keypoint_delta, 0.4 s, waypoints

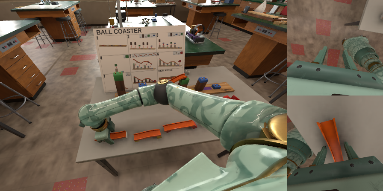R -163 547 234, 17 99 2, -15 0 99, 55. L -444 371 28, 0 100 1, 100 0 7, 50. Base. Head -29 46. Camera 1331, 0 72 69, 100 0 0

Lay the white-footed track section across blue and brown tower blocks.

R500504500500500501499500500 L500500500 B500500500
